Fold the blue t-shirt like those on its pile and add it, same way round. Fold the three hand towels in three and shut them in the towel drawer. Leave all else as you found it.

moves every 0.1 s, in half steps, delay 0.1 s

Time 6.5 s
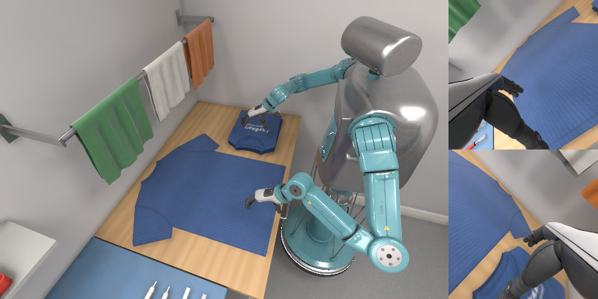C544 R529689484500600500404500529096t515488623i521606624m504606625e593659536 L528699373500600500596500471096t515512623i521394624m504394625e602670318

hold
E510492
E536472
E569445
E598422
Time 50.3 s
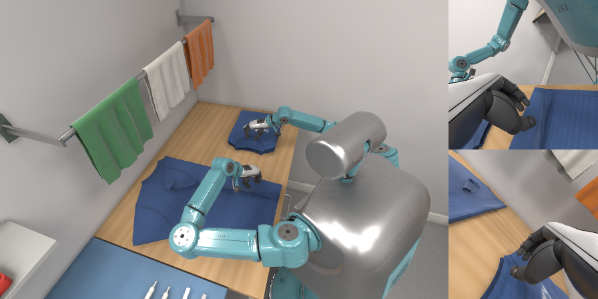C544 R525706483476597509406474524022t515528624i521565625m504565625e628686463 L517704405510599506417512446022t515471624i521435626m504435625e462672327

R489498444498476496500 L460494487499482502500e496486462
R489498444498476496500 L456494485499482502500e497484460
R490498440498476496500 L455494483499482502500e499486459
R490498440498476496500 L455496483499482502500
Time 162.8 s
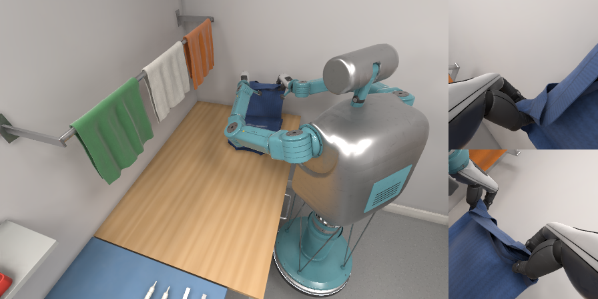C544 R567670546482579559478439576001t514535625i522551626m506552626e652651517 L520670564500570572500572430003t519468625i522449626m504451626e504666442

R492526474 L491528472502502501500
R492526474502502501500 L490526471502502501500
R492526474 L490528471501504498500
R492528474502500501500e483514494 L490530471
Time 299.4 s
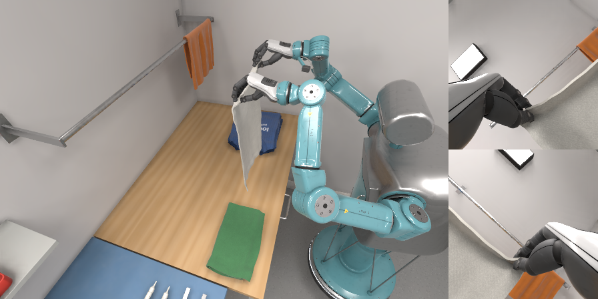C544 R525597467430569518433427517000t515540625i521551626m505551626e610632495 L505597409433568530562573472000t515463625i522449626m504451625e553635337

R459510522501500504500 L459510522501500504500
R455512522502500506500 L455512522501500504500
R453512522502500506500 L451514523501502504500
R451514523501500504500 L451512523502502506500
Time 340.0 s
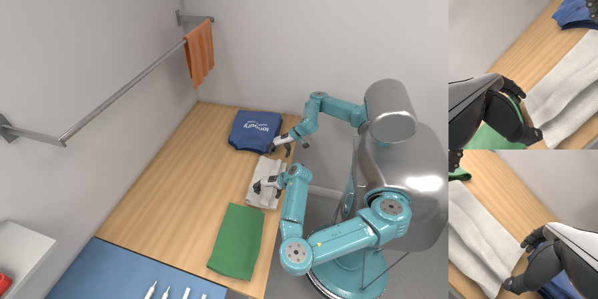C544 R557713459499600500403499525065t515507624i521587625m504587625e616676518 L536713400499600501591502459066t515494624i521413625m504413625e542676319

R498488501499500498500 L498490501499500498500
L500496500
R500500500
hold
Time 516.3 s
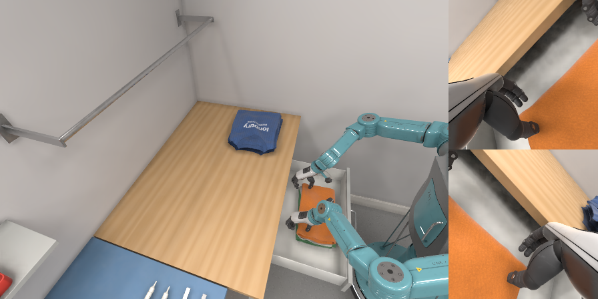C544 R588749433514599496405515527045t515517624i521577626m504576625e663683472 L571749377513599494591485462045t515483624i521423625m504423625e601678301

R492498503502500506500 L491498505505500507500m500501500
R492498501503500508500 L492498503503500508500
R492498503503500508500 L492498503503500508500
R492498503502500506500 L492498503502500506500
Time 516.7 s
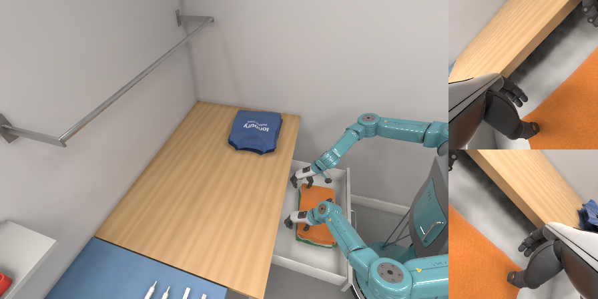C544 R586749434509600498404509527043t515517624i521576626m504576626e664684472 L569749378509600497592491462044t515483624i521424625m504424625e601678300

R492498503502500506500 L492498503502500506500
R492498503501500508500 L492496503503500508500
R492498503501500508500 L492496503503500508500
R492496503502500506500 L492496503502500506500
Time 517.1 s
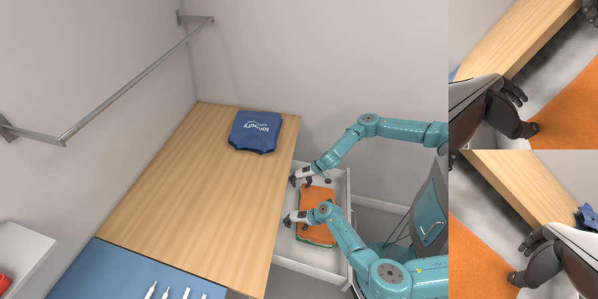C544 R584748435503600499404503527043t515518624i521576626m504576626e664684472 L567748378503600499592497462044t515483624i521424625m504424625e601679300

R496486501501500504500 L496488501
R498476501 L498478501
R500468500 L500468500501500502500
R500466500 L502464499
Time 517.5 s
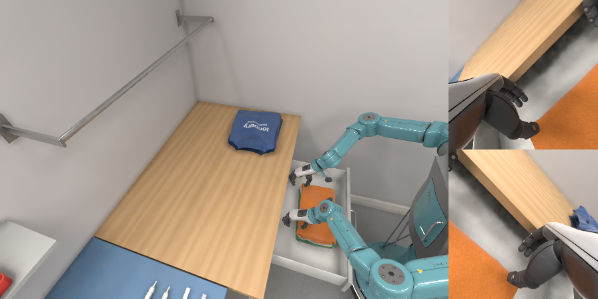C544 R584744435501600499404502527043t515518624i521576626m504576626e665683473 L566744379501600499592499462044t515483624i521424625m504424625e601677299

R506462498501500502500 L506462498501500502500e497476491
R513458495502500506500 L511458496501500504500e498474488
R519456493502500506500 L519456493502500506500e500478481
R526456491502500506500 L526454491502500506500e501480478
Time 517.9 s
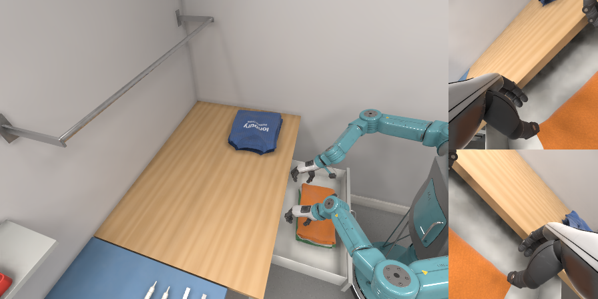C544 R586735434498600500404498527043t515518624i521576626m504576626e666679475 L569735378498600501592502462044t515483624i521424625m504424625e600672296

R530458489502500506500 L530458489502500506500e502482480
R532458489502500506500 L532458489502500506500e503482480
R534462488502500506500 L534462488502500506500e503484480
R534464488500500506500 L534466488502500506500e502484482
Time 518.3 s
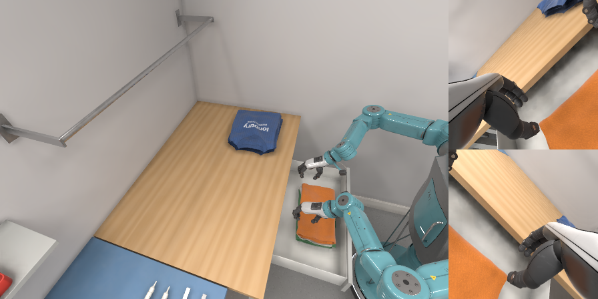C544 R593726432493600502404493527043t515518624i521576626m504576626e669676479 L575726375494600503592507462044t515483624i521424625m504424625e601668291

R534470488502500506500 L534470488502500506500
R534472488502500506500 L534472488502500506500
R534476488501500504500e510486509 L534476488501500504500
R532480489501500504500 L532480489501500504500
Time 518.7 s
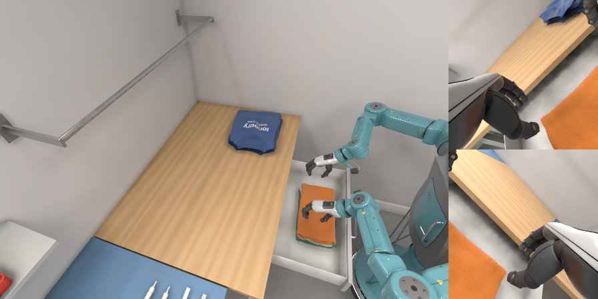C544 R600720429489599503404488527043t515518624i521576626m504576626e672674481 L583719373489599504592511462044t515483624i521424625m504424625e601666288

R528484490501500504500 L528484490501500504500
R523488492 L525488491
R513492495 L513494495501500502500
R506496498500500500500 L504498499
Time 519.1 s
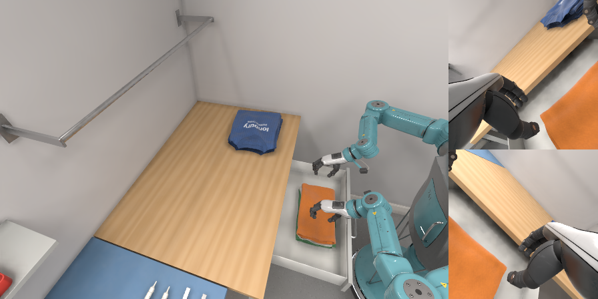C544 R605717427487599504405486527043t515518624i521576626m504576626e673673482 L587717371487599506591514462044t515483624i521424625m504424625e602665287

hold
hold
hold
B496506500
B487517500
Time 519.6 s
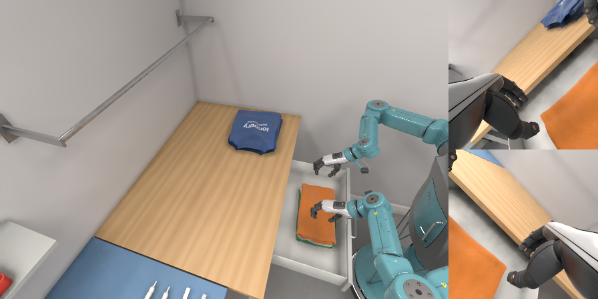C544 R605717427487599504405486527043t515518624i521576626m504576626e674673481 L588717371487599505591514462044t515483624i521424625m504424625e602665286

B478529500
B471538501
R499500498 B467543501
B465545500
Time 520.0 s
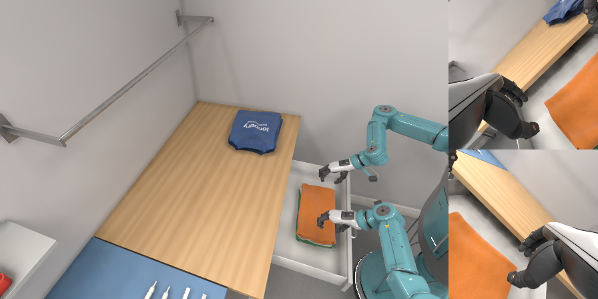C544 R610717411487599503405486527043t515518624i521576626m504576626e679673463 L593717354487599505591514462044t515483624i521424625m504424625e608665267

B467543500
B472537500
B478528500
B486518500
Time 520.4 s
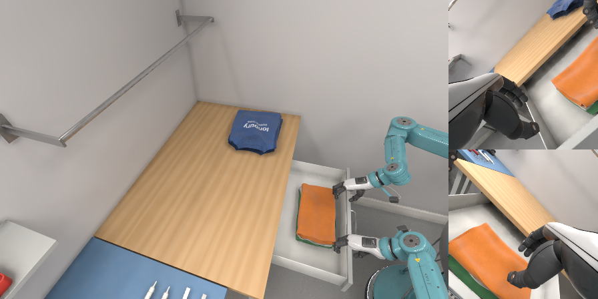C544 R617717388487599504405486527043t515518624i521576626m504576626e686673442 L600717332487599506591514462044t515483624i521424625m504424625e615665247

hold
hold
hold
hold
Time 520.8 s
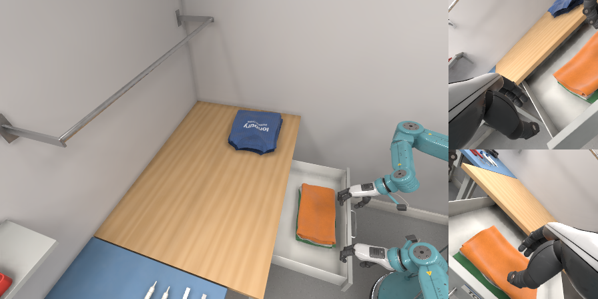C544 R618717385487599504405486527043t515518624i521576626m504576626e686673440 L601717329487599505591514462044t515483624i521424625m504424625e615665245

hold
hold
hold
E493495
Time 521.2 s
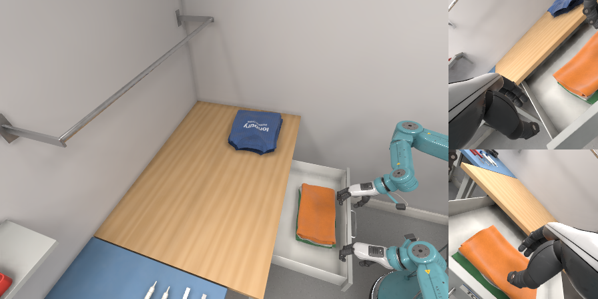C544 R618717385487599504405486527043t515518624i521576626m504576626e686673440 L601717329487599505591514462044t515483624i521424625m504424625e615665245

E477484
E464476
E467478
hold
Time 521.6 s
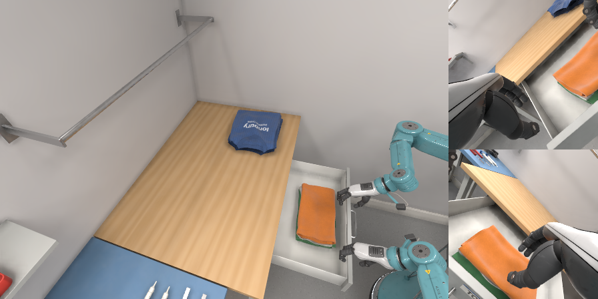C544 R618717385487599504405486527043t515518624i521576626m504576626e686673440 L601717329487599505591514462044t515483624i521424625m504424625e615665245

hold
hold
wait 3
R502500499t500501500i500498500m500499500
R509504500501500502500t500502500i500497500m500497500
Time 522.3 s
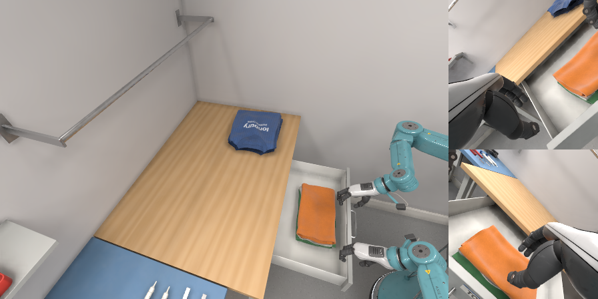C544 R618717385487599504405486527043t515518624i521576626m504576626e686673440 L601717329487599505591514462044t515483624i521424625m504424625e615665245

R518508500502502504500t501511499i499493499m500496499
R523512501500502504500t500502500i500497500m500497500
R526514502500502504500t500504499i500496499m500498499
R528516501503502505500t501514497i500489498m500494499
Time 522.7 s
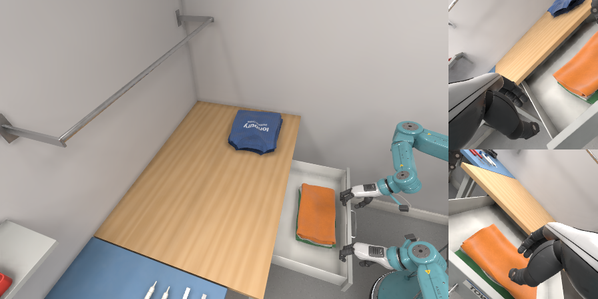C544 R622719385484599504405483527033t516523624i521571625m504572625e689675442 L601717329487599505591514462044t515483624i521424625m504424625e615665245

R530516500503504505500t500502500i500498500m500499500
R530518500501504506500t500508499i500495499m500497500
R530520500501504506500t499492502i500506501m500501501
R530522498503504505500
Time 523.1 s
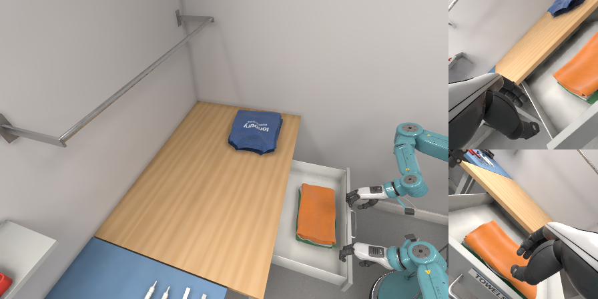C544 R627722385480598506407479529023t516529623i521565625m504570625e691678442 L601717329487599505591514462044t515483624i521424625m504424625e615665245

R530524498504502507500
R528526497502502508500e509518500
R528528497502504508500t500499500
R527530495503504510500
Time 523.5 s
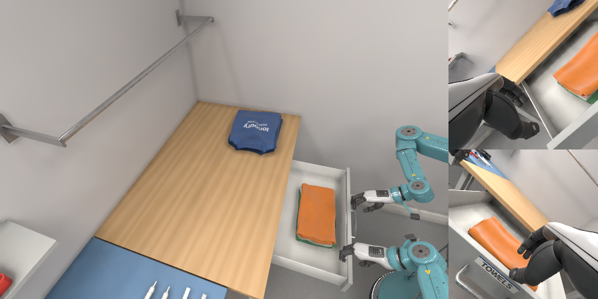C544 R634727385474596508409473531031t515523625i521570625m504570625e694683442 L601717329487599505591514462044t515483624i521424625m504424625e615665245

R524532494503502510500
R523534492504500512500
R525536491506500511500
R522538491504500512500e505532488
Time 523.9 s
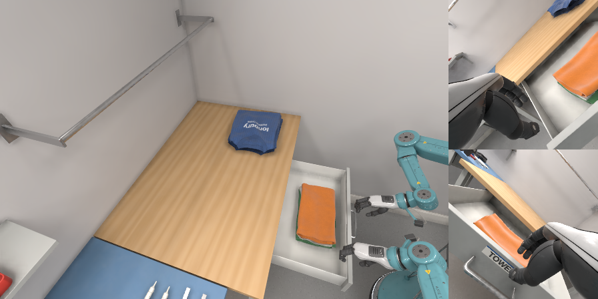C544 R639734384468594511411466532031t515523625i521570625m504570625e696689441 L601717329487599505591514462044t515483624i521424625m504424625e615665245

R520538491504500512500e505530488
R517540493505500513500e507530487
R512540496505500513500
R505538497504500512500
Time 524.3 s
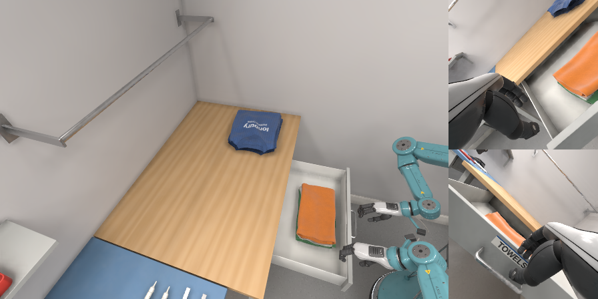C544 R643743382458590515416456530031t515523625i521570625m504570625e697697438 L601717329487599505591514462044t515483624i521424625m504424625e615665245

R502538499504500512500
R498538501504500512500
R495536503504500512500
R492532502503500510500e496514488
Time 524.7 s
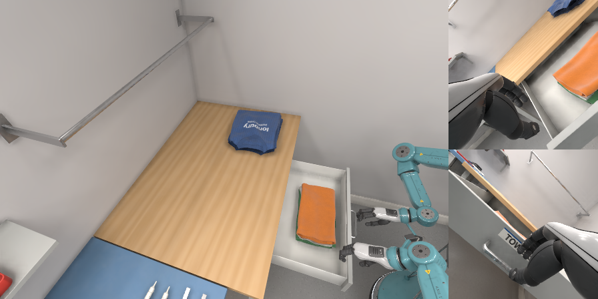C544 R643751382450585518420447529031t515523625i521570625m504570625e699703436 L601717329487599505591514462044t515483624i521424625m504424625e615665245

R490528503503500510500
R490522503504500507500
R493518504503500505500
R493516504
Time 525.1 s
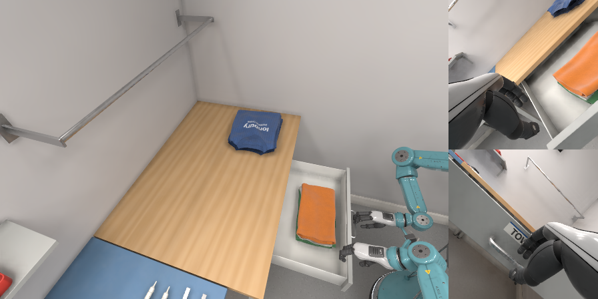C544 R641756383445581520423442527031t515523625i521570625m504570625e698705433 L601717329487599505591514462044t515483624i521424625m504424625e615665245

R490514503501500502500
R490512503502500504500
R492510502500500504500
R493508504
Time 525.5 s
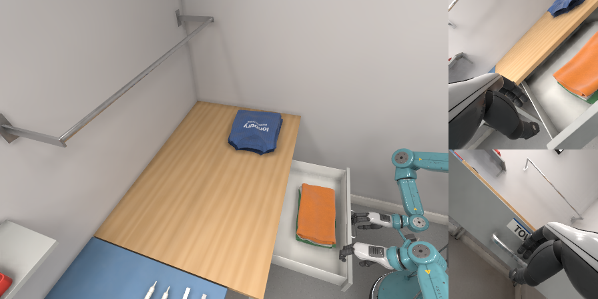C544 R639759384443580521425440527031t515523625i521570625m504570625e698706432 L601717329487599505591514462044t515483624i521424625m504424625e615665245

R493506504501500502500
hold
hold
hold
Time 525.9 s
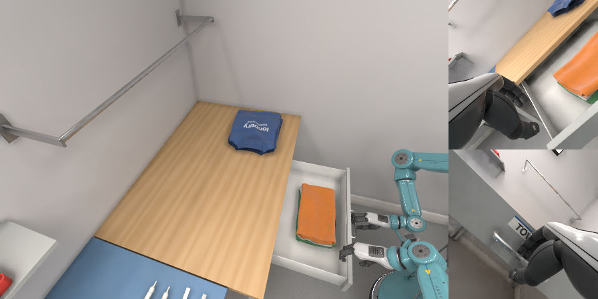C544 R638760384442579521426439527031t515523625i521570625m504570625e698706432 L601717329487599505591514462044t515483624i521424625m504424625e615665245

Rt500506500i500496500m500495500
hold
Ri500495500m500494500
Rt500505500i500495500m500494500
Rt500504500i500495500m500494500
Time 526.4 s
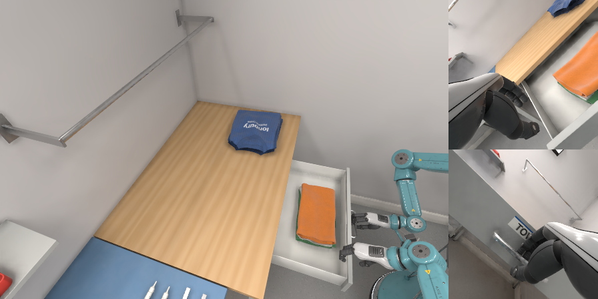C544 R638760384442579521426439527021t515529625i521565625m504564626e698706432 L601717329487599505591514462044t515483624i521424625m504424625e615665245

Rt500504500i500495500m500494500
Rt500505500i500495500m500494500
Rt500505500i500495500m500494500
Rt500505500i500495500m500494500
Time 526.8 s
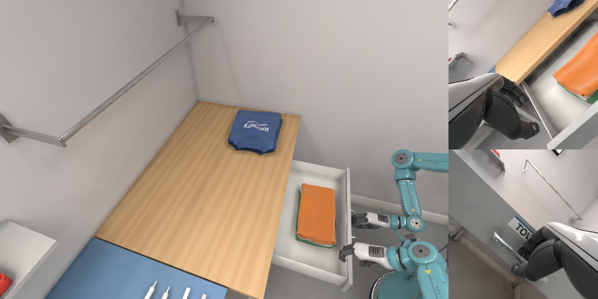C544 R638760384442579521426439527008t515534625i521559625m504557626e698706432 L601717329487599505591514462044t515483624i521424625m504424625e615665245

Rt500505500i500495500m500494500
Rt500505500i500495500m500499499
Rt500505500i500499500
Rt501513495i499491496m501493497
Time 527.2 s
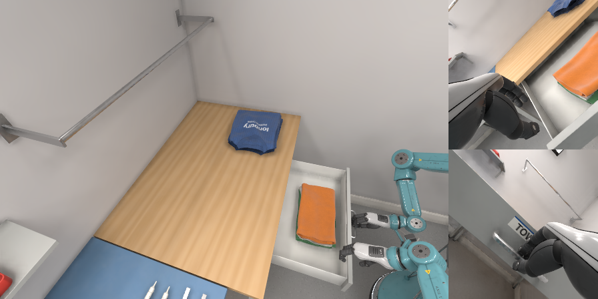C544 R638760384442579521426439527000t515539625i521555626m504554626e698706432 L601717329487599505591514462044t515483624i521424625m504424625e615665245

Rt503526487i498482491m501487494
Rt505535479i498475486m501484491
R502498499t505533481m501487493
Ri502477488
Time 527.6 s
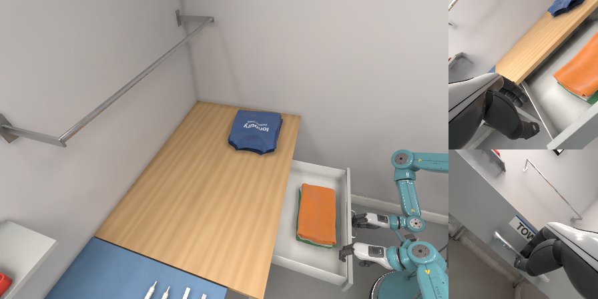C544 R638761384443579521425439527000t515544623i519552624m505549624e698707432 L601717329487599505591514462044t515483624i521424625m504424625e615665245

hold
Rt504531482
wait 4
R501494497
hold
hold
R494494501
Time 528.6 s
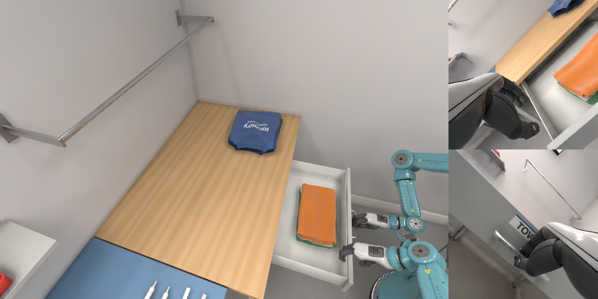C544 R638761384442579521426439527000t516544623i521551624m504548624e698707432 L601717329487599505591514462044t515483624i521424625m504424625e615665245

R486494503
R479494507i498479489m501492496
R477494508e488490502
R475494509i498480489m500491494e488488502
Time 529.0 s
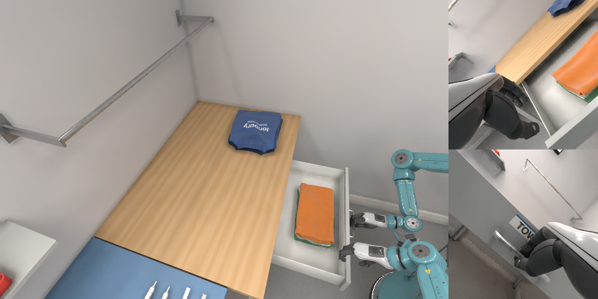C544 R634761386442579521426439527000t516543623i521551624m506547624e697706432 L601717329487599505591514462044t515483624i521424625m504424625e615665245

R472494508e489490501
R469494510501500502500e489490501
R466494509
R464494510
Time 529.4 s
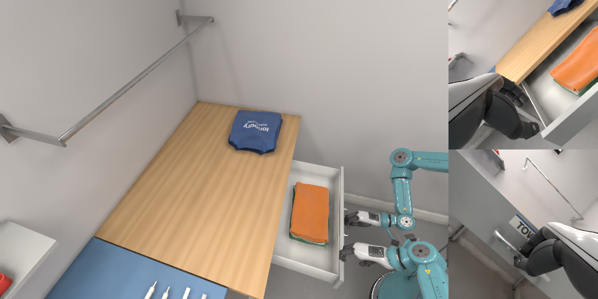C544 R628761388442579521426438527000t516543623i522550624m507546624e695704432 L601717329487599505591514462044t515483624i521424625m504424625e615665245

R464494510
R463496511
R463496511
R461496512e483488498
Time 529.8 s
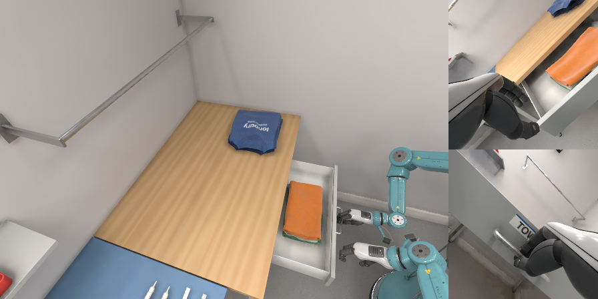C544 R621761391442579521426438527000t516544623i522550624m507546623e693703432 L601717329487599505591514462044t515483624i521424625m504424625e615665245

R461496512e483486498
R461496512e485490497
R464496512501500502500e486492496
R464496512
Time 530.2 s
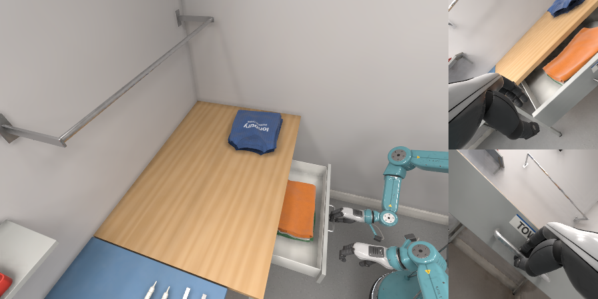C544 R613762393441578521426438527000t516544623i522550624m507546623e690701431 L601717329487599505591514462044t515483624i521424625m504424625e615665245

R463496511
R465496512
R467496511m498492495
R469496510
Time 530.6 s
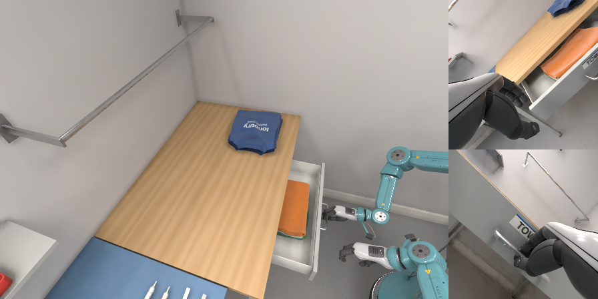C544 R606762396441578521427437527000t516544623i522550624m507546623e688701430 L601717329487599505591514462044t515483624i521424625m504424625e615665245

R471496509
R473496510e486490496
R477496508
R479496507
